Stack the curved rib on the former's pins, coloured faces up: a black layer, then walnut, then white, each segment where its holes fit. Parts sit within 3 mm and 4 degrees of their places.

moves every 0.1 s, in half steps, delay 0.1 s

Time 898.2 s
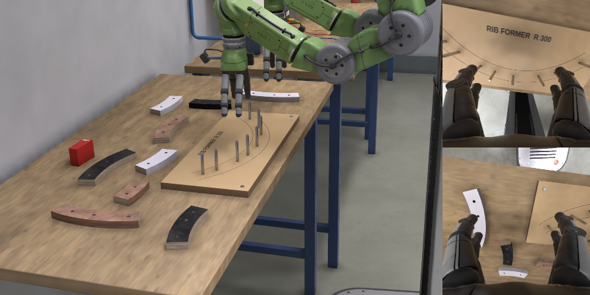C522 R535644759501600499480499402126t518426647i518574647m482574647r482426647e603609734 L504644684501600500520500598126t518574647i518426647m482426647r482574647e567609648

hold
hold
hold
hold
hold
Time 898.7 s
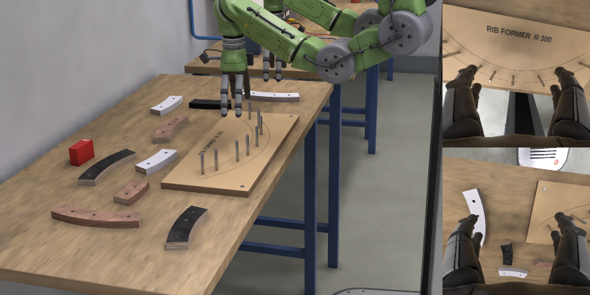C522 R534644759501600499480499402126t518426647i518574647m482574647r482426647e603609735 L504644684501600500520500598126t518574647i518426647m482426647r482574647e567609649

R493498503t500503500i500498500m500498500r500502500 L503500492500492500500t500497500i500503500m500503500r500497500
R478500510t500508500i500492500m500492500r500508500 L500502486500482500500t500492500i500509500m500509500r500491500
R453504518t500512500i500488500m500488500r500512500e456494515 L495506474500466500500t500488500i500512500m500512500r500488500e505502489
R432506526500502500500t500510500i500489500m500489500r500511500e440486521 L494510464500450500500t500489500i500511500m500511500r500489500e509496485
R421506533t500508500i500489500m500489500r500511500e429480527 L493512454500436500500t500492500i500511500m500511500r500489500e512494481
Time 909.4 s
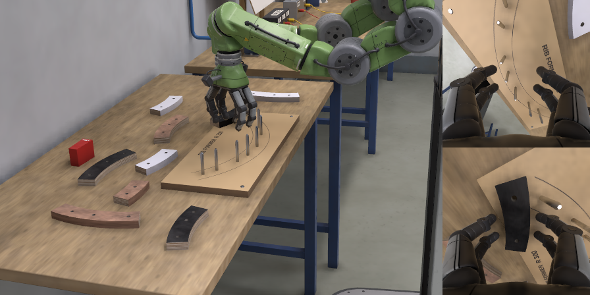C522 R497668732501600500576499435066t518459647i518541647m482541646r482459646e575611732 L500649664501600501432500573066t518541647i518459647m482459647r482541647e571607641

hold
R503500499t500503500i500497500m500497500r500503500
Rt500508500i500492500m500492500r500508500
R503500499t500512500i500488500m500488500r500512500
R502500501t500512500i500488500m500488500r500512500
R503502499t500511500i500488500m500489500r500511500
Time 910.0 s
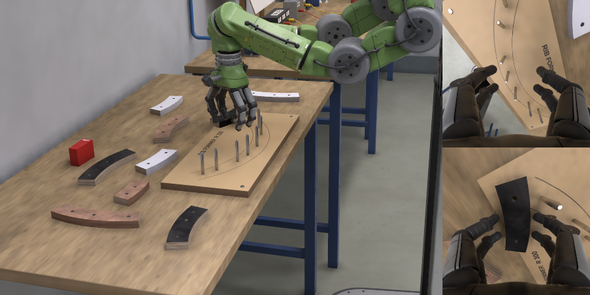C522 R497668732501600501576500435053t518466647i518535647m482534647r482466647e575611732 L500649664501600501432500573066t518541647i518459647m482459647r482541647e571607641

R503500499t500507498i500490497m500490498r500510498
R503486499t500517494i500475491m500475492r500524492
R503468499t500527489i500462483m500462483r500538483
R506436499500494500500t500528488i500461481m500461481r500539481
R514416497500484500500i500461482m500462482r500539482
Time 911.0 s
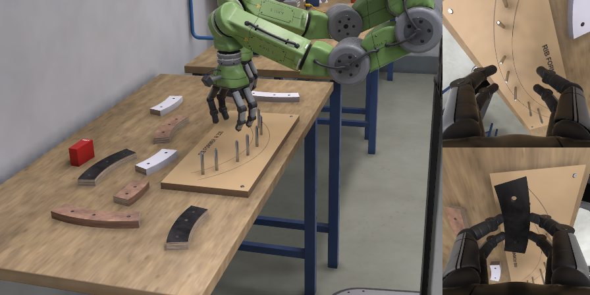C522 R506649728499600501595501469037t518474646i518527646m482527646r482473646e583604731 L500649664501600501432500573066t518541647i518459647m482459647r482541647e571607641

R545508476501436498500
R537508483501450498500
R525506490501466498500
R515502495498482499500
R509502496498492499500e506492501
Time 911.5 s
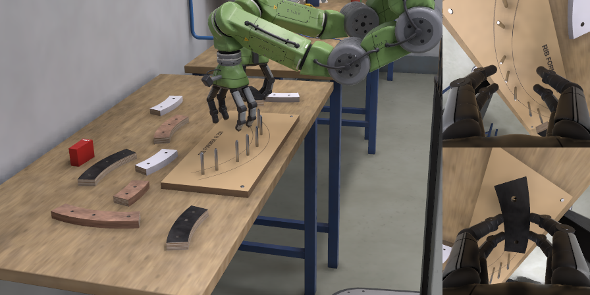C522 R517651722500600501598500521037t518474646i518527646m482527646r482473646e592603731 L500649664501600501432500573066t518541647i518459647m482459647r482541647e571607641

R504502498 Le497504501
R503502499500498500500
hold
hold
hold
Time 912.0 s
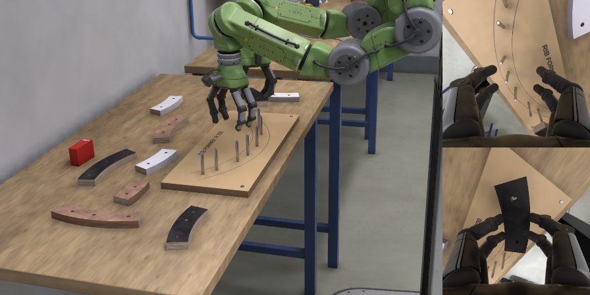C522 R517651722500600501597499525037t518474646i518527646m482527646r482473646e593603731 L500649664501600501432500573066t518541647i518459647m482459647r482541647e571608641

R503506499
R503512499500498500500
R502514501
R502512501
R502514501
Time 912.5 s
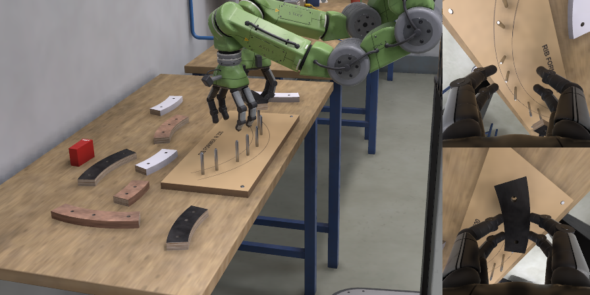C522 R518654722501600501597499526037t518474646i518527646m482527646r482473646e593604731 L500649664501600501432500573066t518541647i518459647m482459647r482541647e571608641

R503518499
R501524498
R501530498
R500532500
R502534501
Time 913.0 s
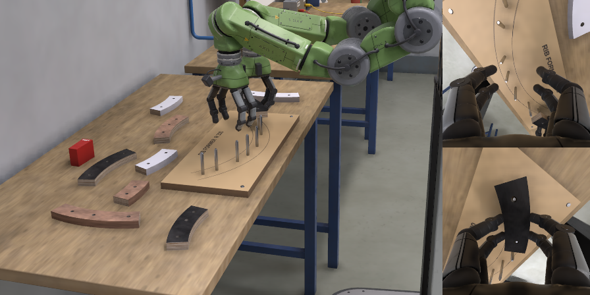C522 R518660722501600501597499526037t518474646i518527646m482527646r482473646e593607731 L500649664501600501432500573066t518541647i518459647m482459647r482541647e571608641

R503534499
R503532499501500503500
R503522499
R502512501
R503504499
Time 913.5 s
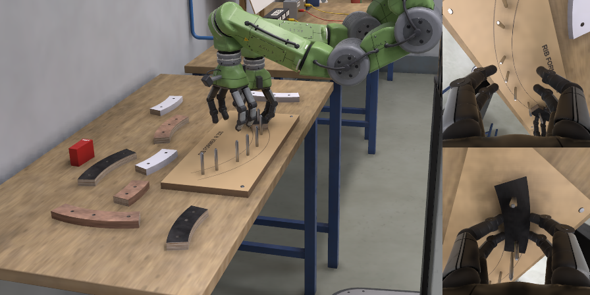C522 R518668722500600501597500526037t518474646i518527646m482527646r482473646e594610731 L500649664501600501432500573066t518541647i518459647m482459647r482541647e571608641

hold
hold
hold
Rt500514496i500479494m500479494r500521494 L498498487500498500500
Rt500499500i500499500m500499500r500501500 L495498471500494500500
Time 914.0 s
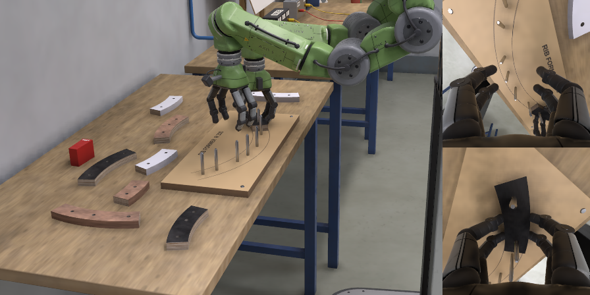C522 R518669722500600501597500526037t518474646i518527646m482527646r482473646e595611731 L500649664501600501432500573066t518541647i518459647m482459647r482541647e571608641

Ri500501500m500501500r500499500 L485498444500490500500
R503498499t500499500i500501500m500501500r500499500 L478498421500488500500
R501488498t500499500i500501500m500501500r500499500 L473498406500484500500
R501472498t500498500i500502500m500502500r500498500 L472498400497482501500
R502442501500502500500t500491500i500509500m500509500r500491500 L473498399497482501500
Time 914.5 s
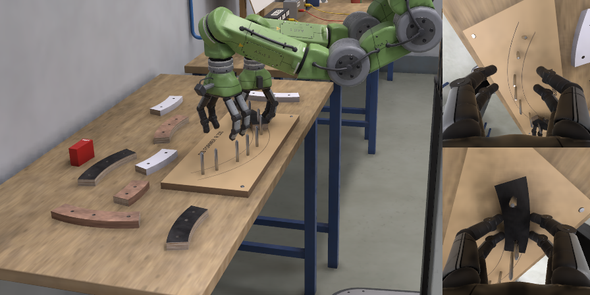C522 R518667721500600501597500526043t518471646i518530646m482529646r482470646e595610731 L494649645501600502424499565066t518541647i518459647m482459647r482541647e569607638

R500420507500508500500t500488500i500512500m500513500r500489500 L474500397497482501500
R498422527501532498500t500491500i500509500m500510500 L474502394499482502500
R494438548501556498500m500505500 L472502393499482502500
R491464560498568499500 L473502396497482501500
R491484565498572499500 L473500399497482501500
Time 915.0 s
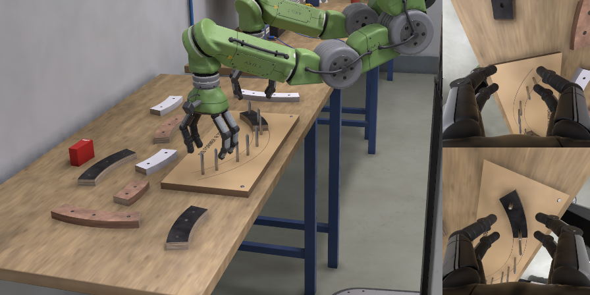C522 R516650728500600501600500497065t518460646i518541646m482541647r482460646e593604732 L487650616501600502414500551066t518541647i518459647m482459647r482541647e561606631

R492496566501574498500e485496512 L472500400499482502500
R495498565501572498500 L472500400499482502500
R499498563501572498500 L474502397497482501500
R501498559502572501500 L474506397497482501500
R503500560502572501500 L475522404499484502500
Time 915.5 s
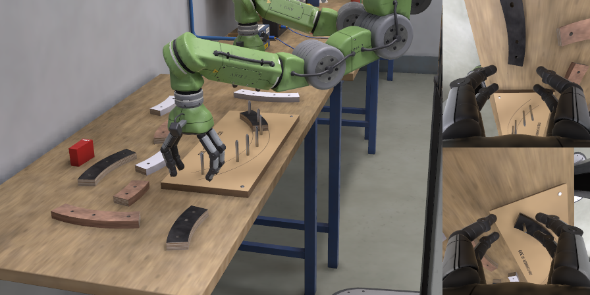C522 R514649746501600500576499434065t518460646i518541646m482541647r482460646e589604735 L479651589501600502407501536066t518541647i518459647m482459647r482541647e550602619

R505500560500572500500 L478538418498486503500
R507500561501570498500 L487542449496490502500
R507500561501570498500 L494538480
R510500560500572500500 L498526496
R515498559502572501500 L501514503
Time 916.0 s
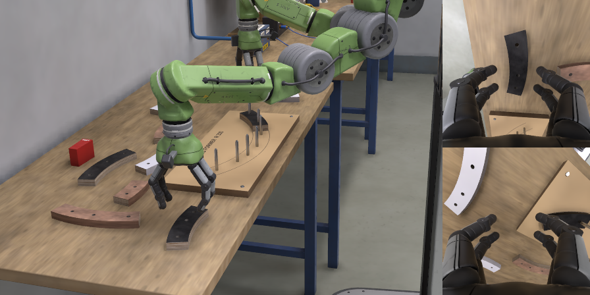C522 R515649762501600499518499402065t518460646i518541646m482541647r482460646e587607739 L474661573501600501404501527066t518541647i518459647m482459647r482541647e542601610

R519498557502570501500
R523498554500570500500 L502500501
R524498552500572500500
R526500554501572498500e503498514
R529500556501572498500e505496515
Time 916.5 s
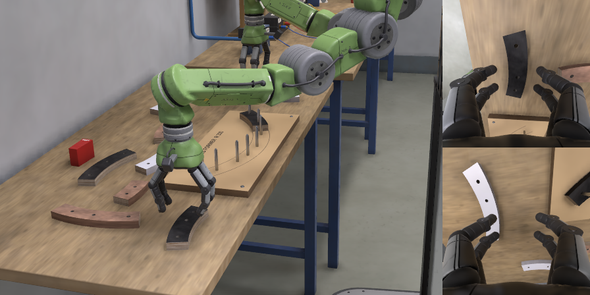C522 R521649778500600499451499413065t518460646i518541646m482541647r482460646e587610743 L474662573501600501404500527066t518541647i518459647m482459647r482541647e542602610

R534498556500570500500e506496513
R537498554500572500500e508500514 L503498502
R539496550500572500500e510500511
R542498547500572500500e510500511
R543500548501570498500e511502509
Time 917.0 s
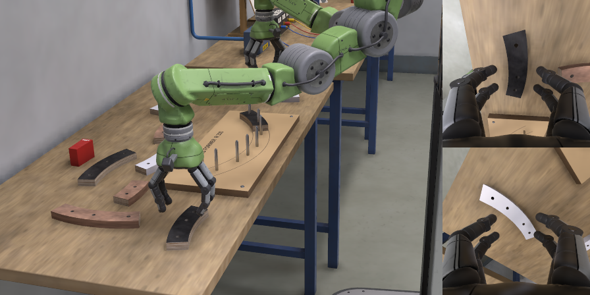C522 R530649792499600498407499462065t518460646i518541646m482541647r482460646e589609747 L474662574500600501404500527066t518541647i518459647m482459647r482541647e542602610

R546500547501570498500e510500511
R549500547500572500500e513498510
R550498548502572501500e513502510
R553498547501572498500e512502512
R554500545501572498500e510498514
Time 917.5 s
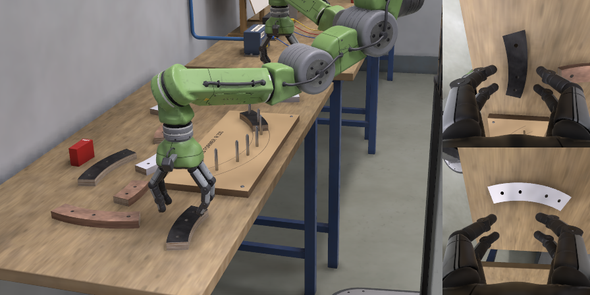C522 R543649805499600499404499529065t518460646i518541646m482541647r482460646e593609750 L474662574500600501404500527066t518541647i518459647m482459647r482541647e542602610

R554500545500570500500e512500512
R557502545500568500500e510502514
R555502541501566498500e509500512
R542500531501550498500e508498510
R529498522500534500500e505498508
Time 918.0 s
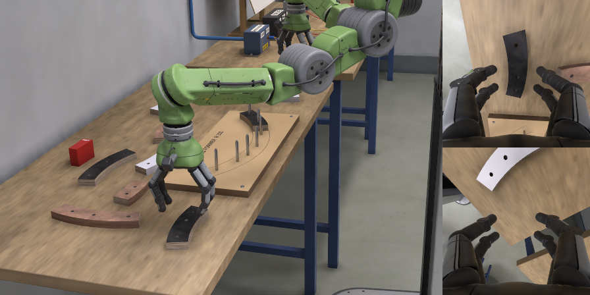C522 R558649816499600499440500580065t518460646i518541646m482541647r482460646e596609753 L474662574500600501404500527066t518541647i518459647m482459647r482541647e542602610

R518498513500520500500
R510500506501510498500
hold
R503498502
hold
hold
